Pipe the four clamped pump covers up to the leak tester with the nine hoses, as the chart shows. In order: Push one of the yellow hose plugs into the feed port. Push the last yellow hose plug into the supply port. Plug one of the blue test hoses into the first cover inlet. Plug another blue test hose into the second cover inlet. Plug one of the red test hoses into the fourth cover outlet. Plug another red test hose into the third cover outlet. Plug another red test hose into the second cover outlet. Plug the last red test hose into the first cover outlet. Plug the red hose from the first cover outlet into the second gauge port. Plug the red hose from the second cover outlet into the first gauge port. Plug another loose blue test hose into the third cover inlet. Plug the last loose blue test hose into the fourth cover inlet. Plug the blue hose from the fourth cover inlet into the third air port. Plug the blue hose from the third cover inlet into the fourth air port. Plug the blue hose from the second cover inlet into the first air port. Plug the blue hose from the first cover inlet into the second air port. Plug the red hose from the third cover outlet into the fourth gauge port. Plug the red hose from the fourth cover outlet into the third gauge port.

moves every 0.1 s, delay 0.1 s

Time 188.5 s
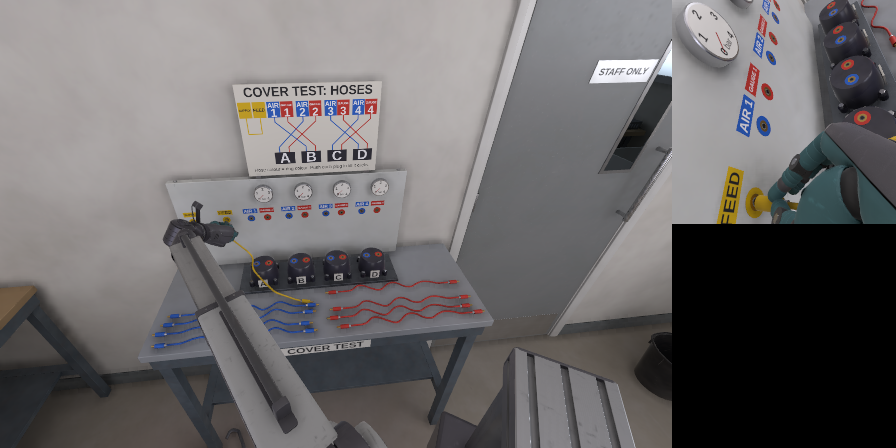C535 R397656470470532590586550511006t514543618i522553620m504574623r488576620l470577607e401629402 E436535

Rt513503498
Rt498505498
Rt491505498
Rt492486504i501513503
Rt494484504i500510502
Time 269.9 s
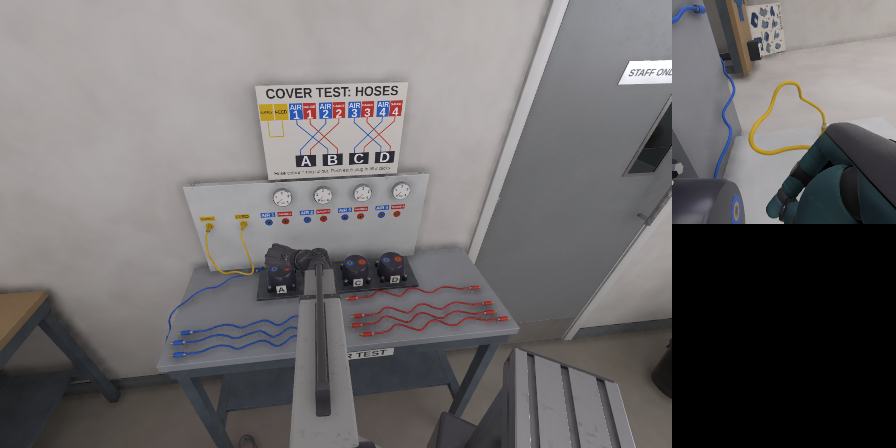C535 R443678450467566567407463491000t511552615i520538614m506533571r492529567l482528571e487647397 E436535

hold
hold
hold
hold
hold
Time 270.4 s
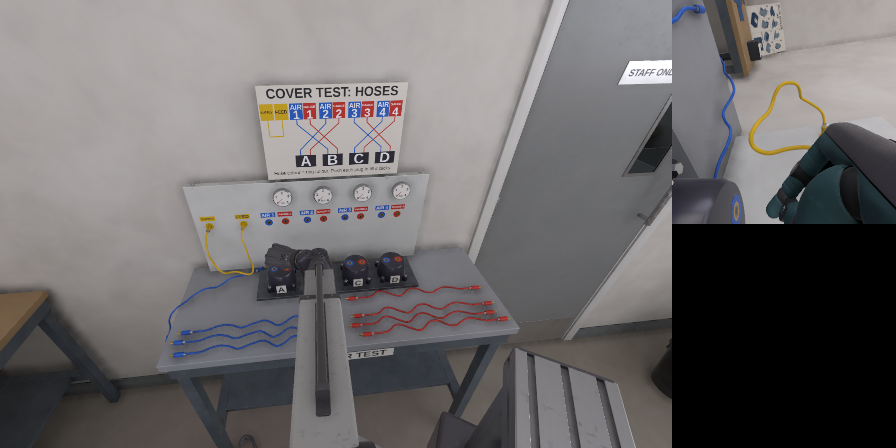C535 R443678450467566567407463491000t511552615i520538614m506533571r492529567l482528571e487647397 E436535

hold
R499490494498501499500t504488507i497517506m500502514r499502510l500505500
R500480489495502498500t503485507i497520507
R500473484493502497500t503482507i497522508
R498472480492503496500t505482505i498523507m500500510r499502504l501501499
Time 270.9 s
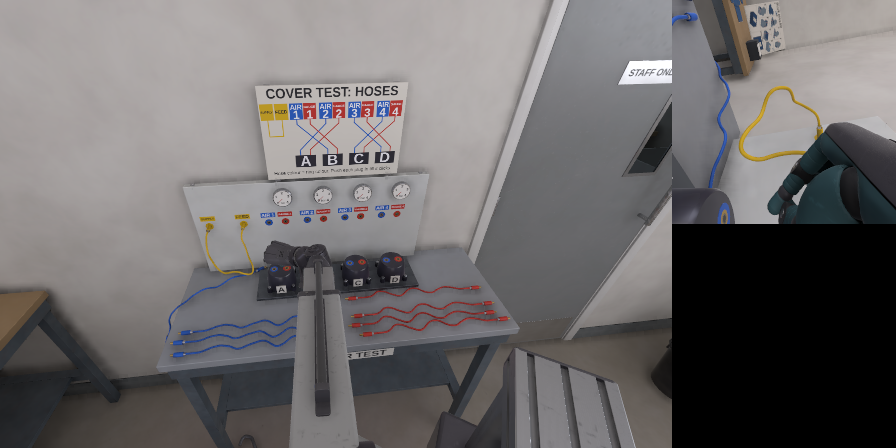C535 R443674447469569566407464494000t509549617i519542616m506535574r492530573l481531572e487643395 E436535

R492475473490503496500t505487502i499518504m500501507r500501503
R485479466487504495500i499508501m500501504
R478480464486505494500r500500501
R473478465485507493500
R470473470487508493500t501499500m500501501
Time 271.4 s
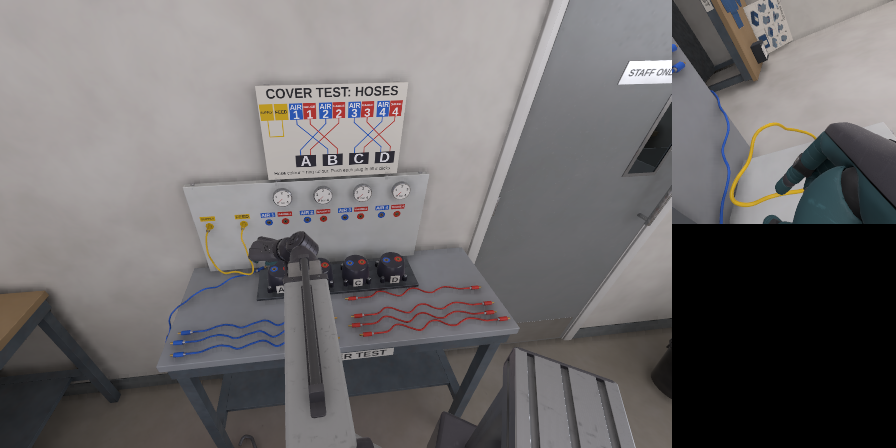C535 R437661430481585550404474508006t514530621i516566623m506536586r492531578l481532571e479625383 E436535

R467472474490509494500
R462487475490507495500i499500500
R458507474489505495500
R457519474489505494500
R457522474489506493500
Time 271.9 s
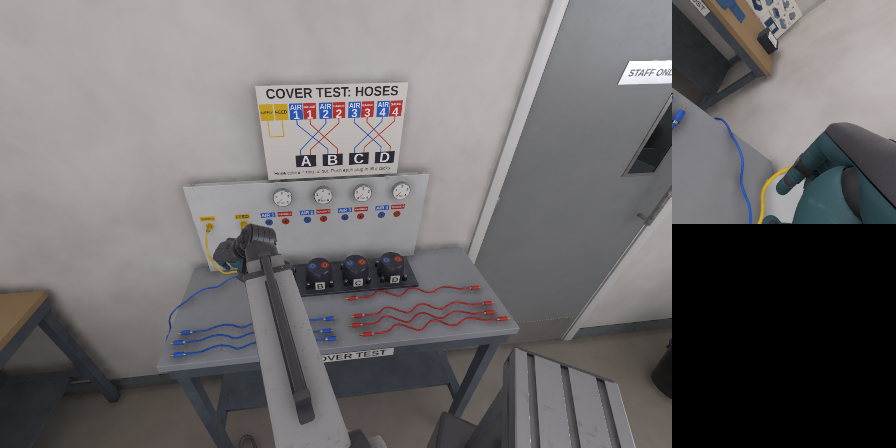C535 R419656415497594533404488525008t514529621i515566623m506536587r491531578l481532571e460612373 E436535

R454518477490507493500
R451514481492509493500
R447512486494511493500
R446511490496512494500
R446510492498513495500
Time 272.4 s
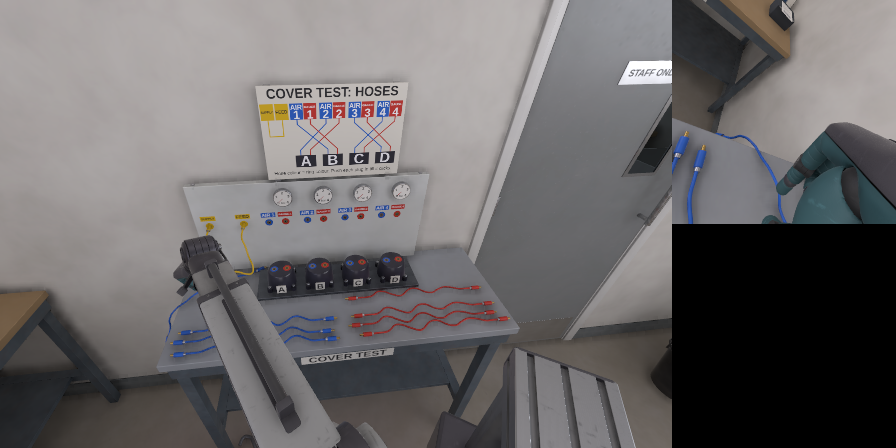C535 R394664404514597518409506541008t514529621i515566623m506536587r491531578l481532571e432615368 E436535

R448510494500514495500
R456513500501514496500
R464517508502514497500
R472520514502514497500
R475522517503514497500
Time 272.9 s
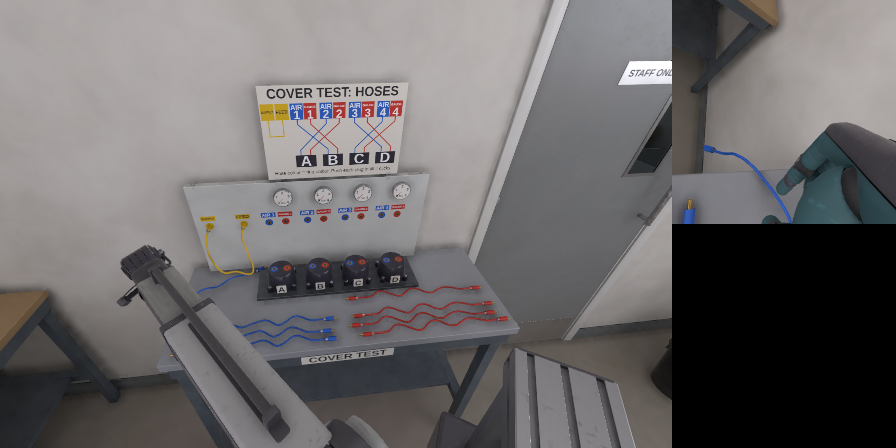C535 R372672404527596513423513563008t514529621i515566623m506536587r491531578l481532571e403619366 E436535

R477522518503514498500
R477523518504514499500
R478522519505513499500
R478523518506513499500
R478522518507513500500
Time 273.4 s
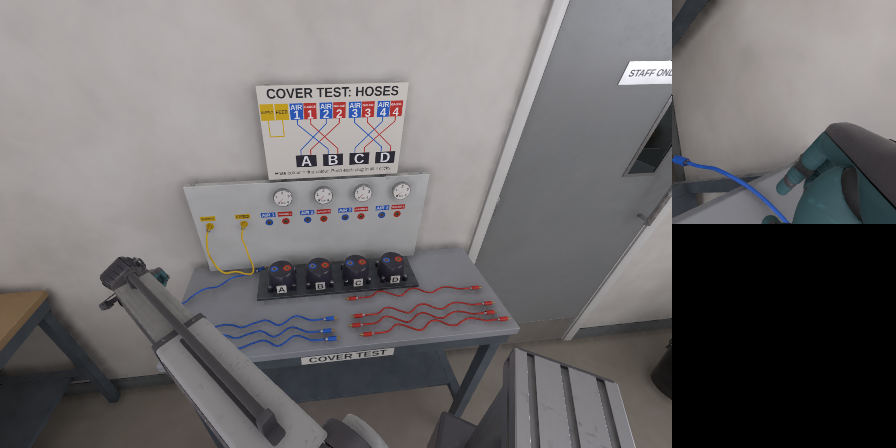C535 R361682413533594511440511579008t514529621i515566623m506536587r491531578l481532571e384630372 E436535

R478522517508512500500
R481518515507510500500
R485515512506507501500
R492508507504504501500
hold
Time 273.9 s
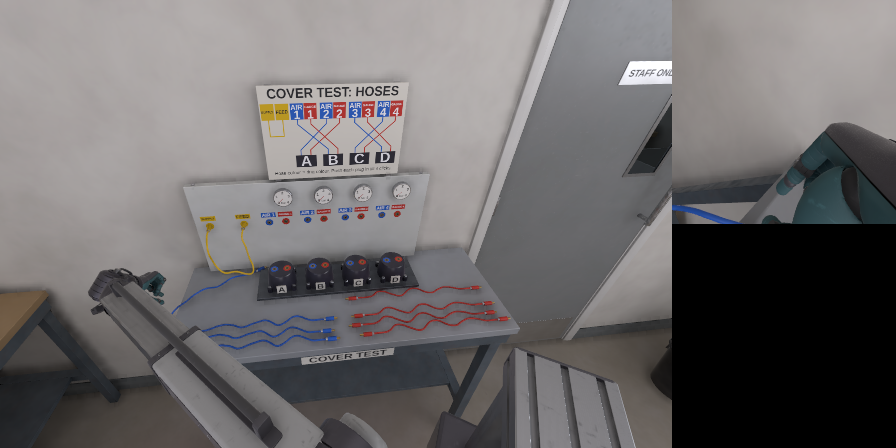C535 R351693422535592516458500591008t514529621i515566623m506536587r491531578l481532571e369641375 E436535

hold
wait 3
R500500500
R501500500
hold
hold
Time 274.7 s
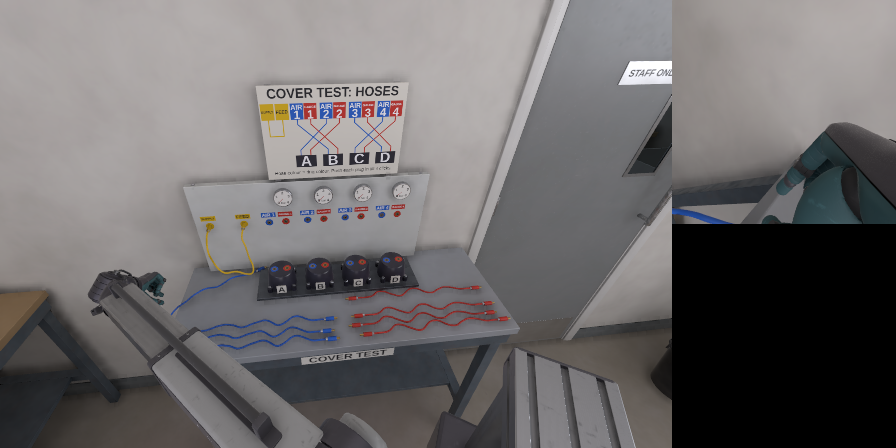C535 R351693422535592517458500591008t514529621i515566623m506536587r491531578l481532571e368642375 E436535

hold
R493506494500498500500
R486513487500496500500
R481519481501494499500
R479521479502492499500
R481524481501492500500
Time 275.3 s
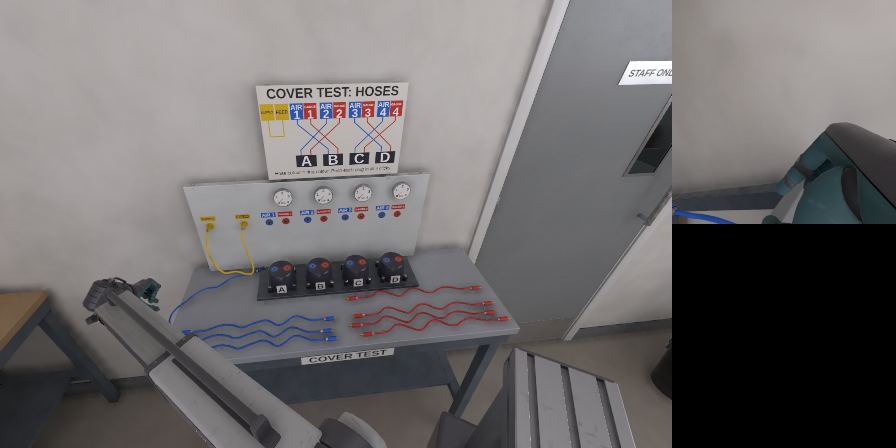C535 R347697418535592518455500589008t514529621i515566623m506536587r491531578l481532571e365647371 E436535

R487526485501494500500
R494526490500496499500
R499526494500497499500
R503526497500497499500
R504526498500497499500
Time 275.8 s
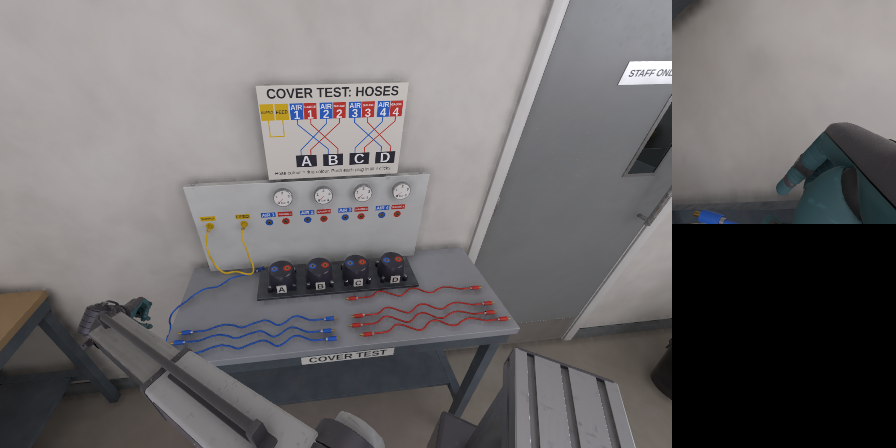C535 R340711410534591524445499584008t514529621i515566623m506536587r491531578l481532571e362659364 E436535

R503524499500498499500
R503520499500498499500
R502512500
hold
hold
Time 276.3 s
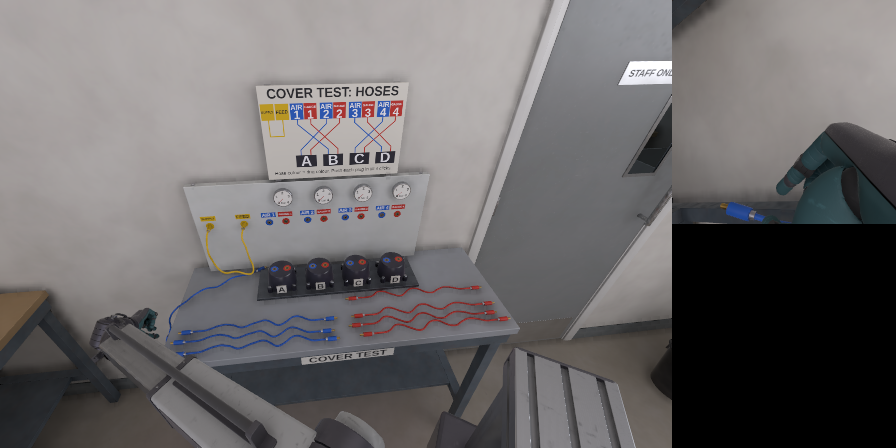C535 R342722409535590526442499581008t514529621i515566623m506536587r491531578l481532571e364668363 E436535

hold
R501505502499500500500
R502512504
R503515506499500500500
R503515506
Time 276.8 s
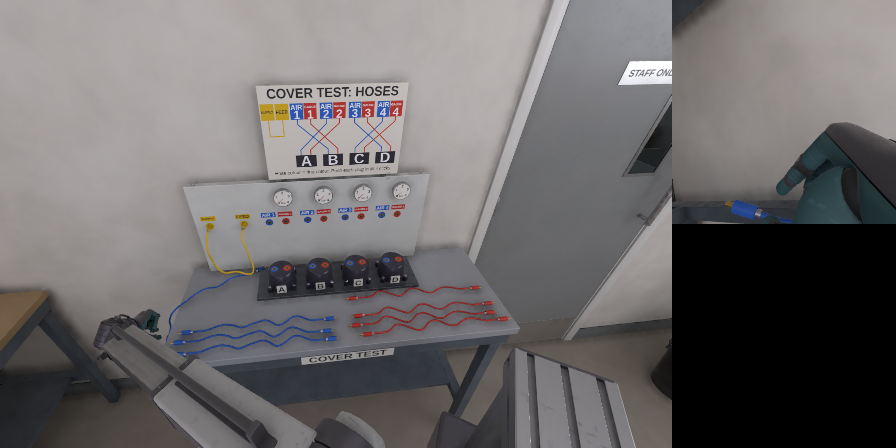C535 R343726410535590525442500581008t514529621i515566623m506536587r491531578l481532571e364670365 E436535

R503515505499500501500
R503513505
R502508503
hold
hold
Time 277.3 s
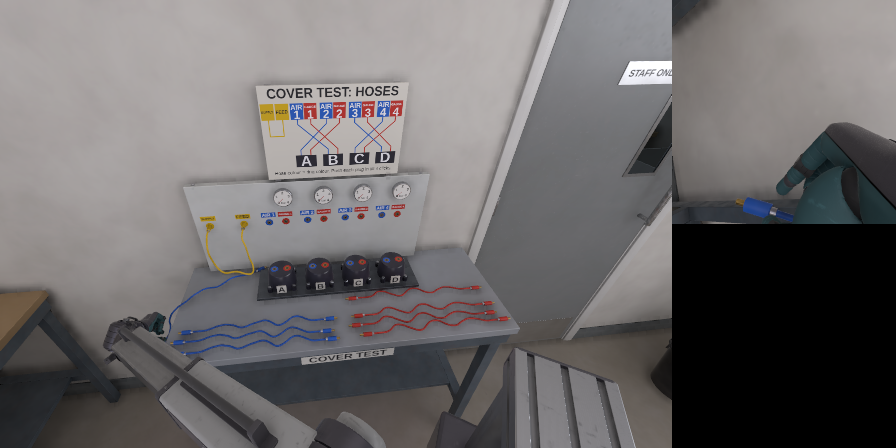C535 R344732412534591524442501581008t514529621i515566623m506536587r491531578l481532571e366676367 E436535

hold
R502506503
R504512505
R505515505
R504513504
R502508503
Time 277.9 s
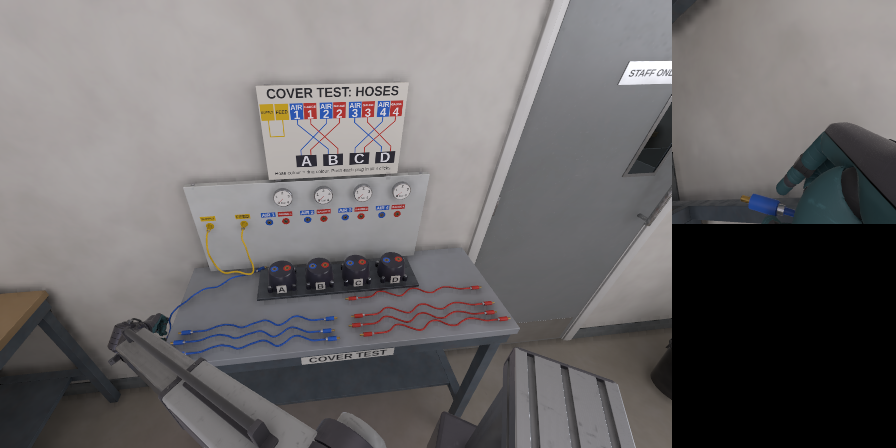C535 R345736414534591524442501581008t514529621i515566623m506536587r491531578l481532571e367680368 E436535

hold
hold
R500500500
hold
hold
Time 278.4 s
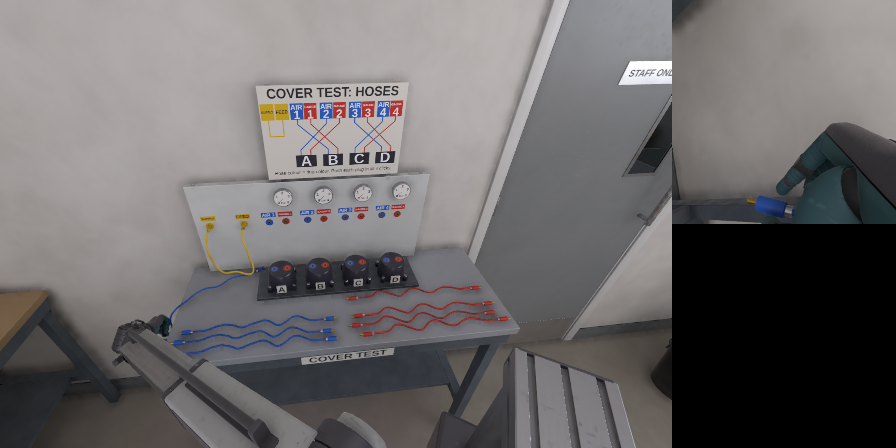C535 R346738414534591524442500581008t514529621i515566623m506536587r491531578l481532571e367681369 E436535

hold
R500500500501500498500
R499500500502500497500
R499501500502500496500
R499501500503500496500
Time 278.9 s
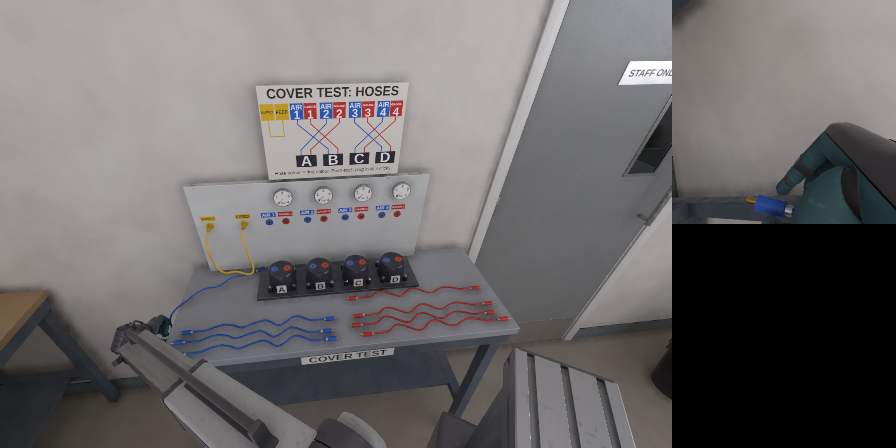C535 R346738414536590525442501581008t514529621i515566623m506536587r491531578l481532571e366682368 E436535

R499501500503500496500
R499501500503500496500
R499501499503500496500
R500501499502500496500
hold
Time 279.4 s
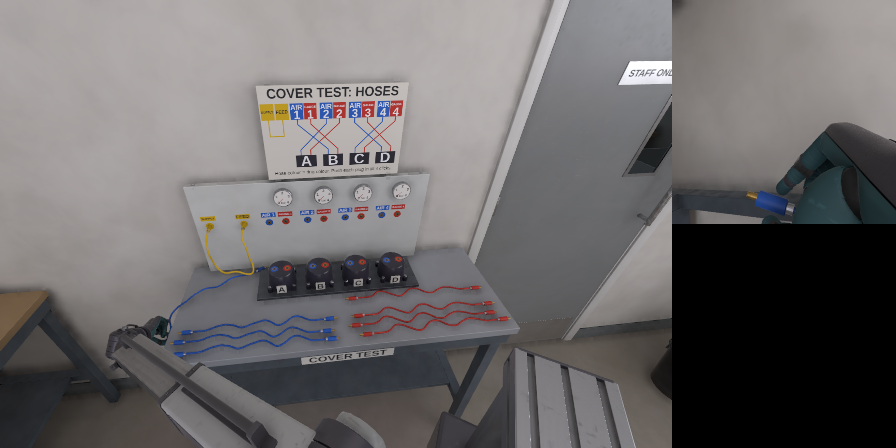C535 R346738414543585530442501581008t514529621i515566623m506536587r491531578l481532571e363684366 E436535

R500500500501500499500
hold
hold
hold
hold
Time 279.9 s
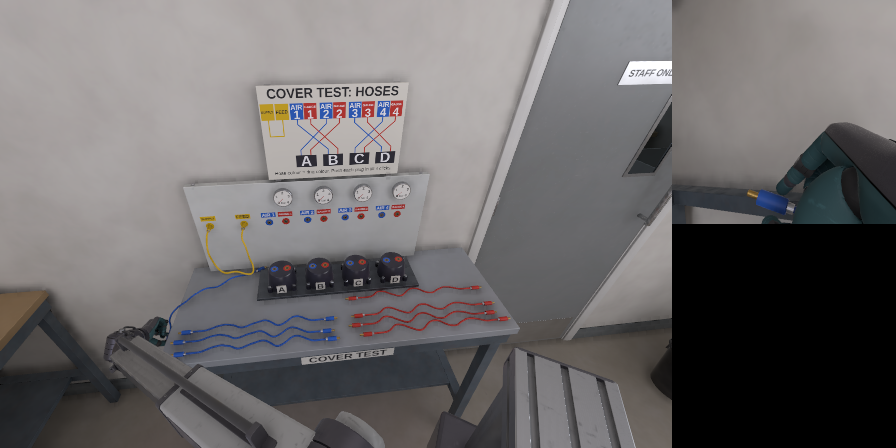C535 R346738414544584531442501581008t514529621i515566623m506536587r491531578l481532571e362684366 E436535

R500500501499500501500t500501501i500498500
Rt501504500i501495499
R500500501499500501500
Rt500505500
R500500500t500504500i499502500
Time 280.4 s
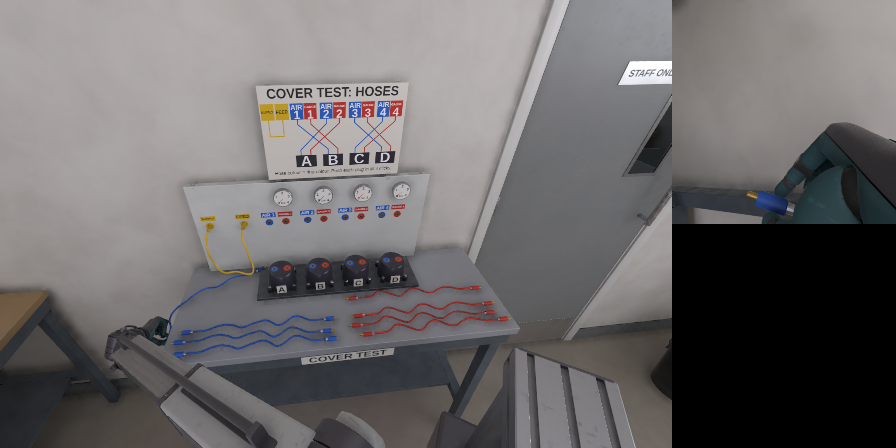C535 R346738414543585530442501581002t515532622i516561622m506536587r491531578l481532571e362684366 E436535

Rt500504500i499504501
Rt500504500
Rt500504500
Rt500504500i500498500
Rt500504500i501496499
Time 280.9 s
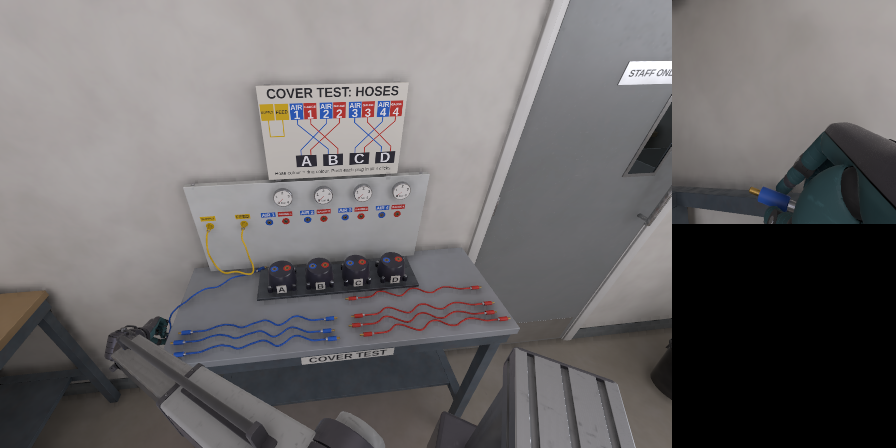C535 R346738414543585530442501581000t515537622i515565623m506536587r491531578l481532571e363684366 E436535

Rt500502500i500498500
Rt501511495i502488498m500499498r500500498l501500498
Rt503524488i504476493m500498496r500499496l502499496
Rt505532481i506466486m500498496
Rm500498496r500499496l502500496
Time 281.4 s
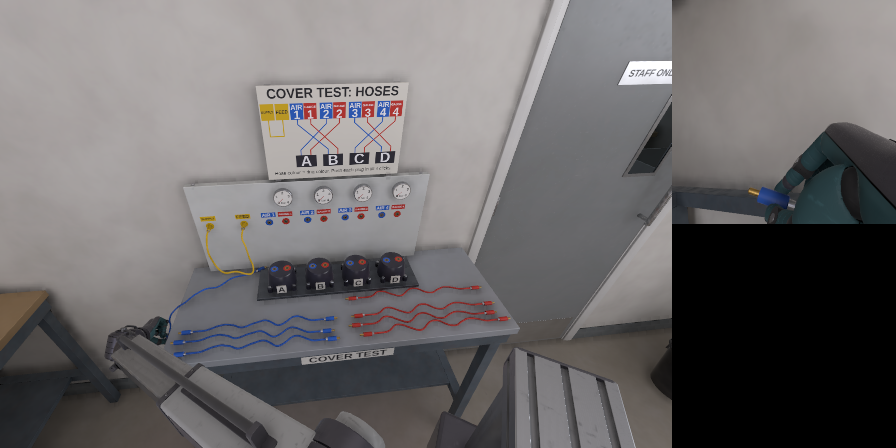C535 R346738414543585530442501581000t515540622i517562622m506536585r492531576l482531568e363684366 E436535

Rt505532482i505466486m500498496r500499496l502500496
Rr500499496l503498501
Rm500499497l502498501
Ri506468486
Rl502500503
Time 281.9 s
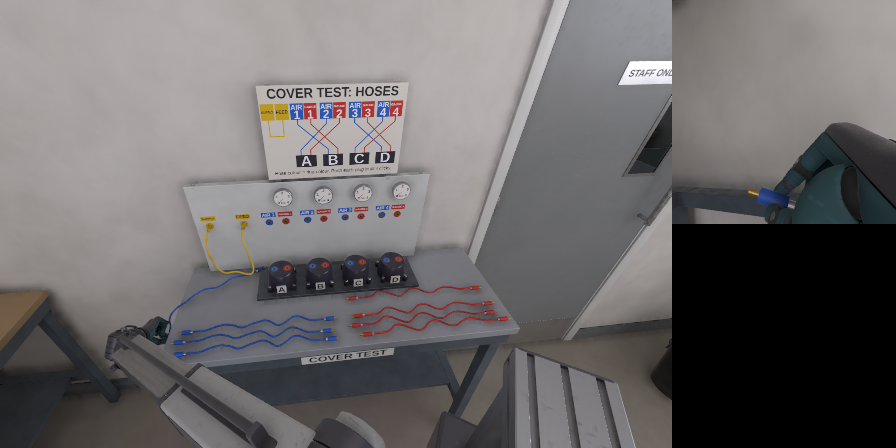C535 R346738414543585530442501581000t515539622i516561622m506534582r492530573l483529566e363684366 E436535

Rl502500504
Ri506467486
hold
hold
hold
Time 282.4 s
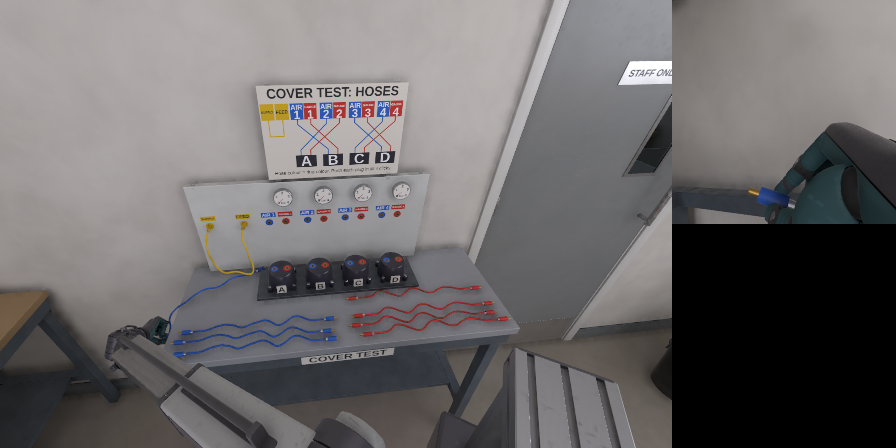C535 R346738414543585530442501581000t515540622i516562622m506535581r492530573l483528567e363684366 E436535

hold
R498491499499500502500
R497480497498500503500
R496470495497500505500
R496464494496499506500
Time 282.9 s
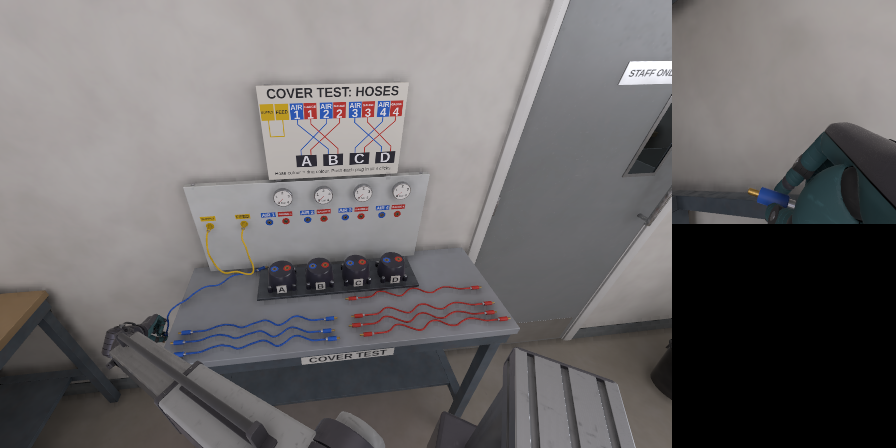C535 R345733413541587528442501581000t515540622i516562622m506535581r492530573l483528567e363680366 E436535

R496460494495499506500
R497458493496500506500
R499457491496501506500
R502456488496501505500
R506455486497501504500
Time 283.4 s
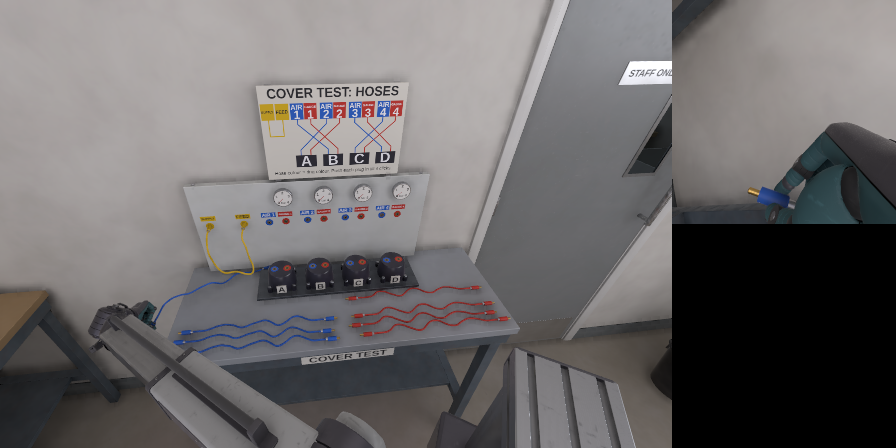C535 R343714409531592523441500581000t515540622i516562622m506535581r492530573l483528567e367660364 E436535

R509453484497501504500
R511453483497501504500
R511454482497502504500
R513455480497502504500
R515456478497501504500
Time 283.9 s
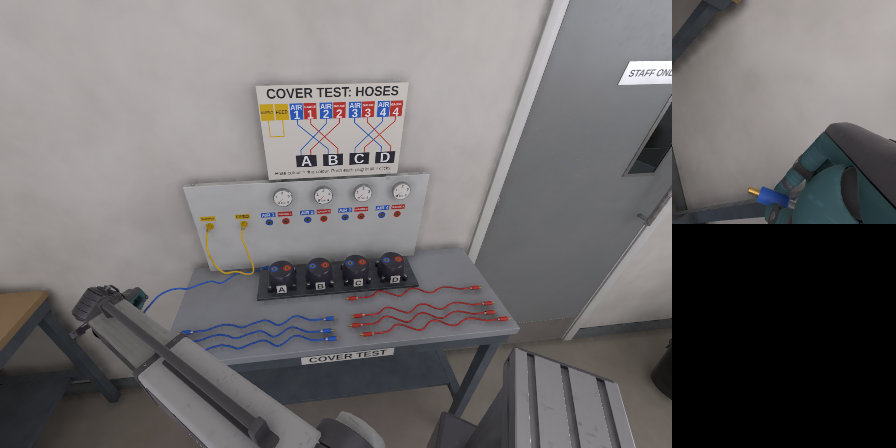C535 R347689400524596517443500582000t515540622i516562622m506535581r492530573l483528567e375638358 E436535

R518458476496500504500
R519460475496500504500
R520461475496500504500
R520461475497500504500
R520460478497500504500
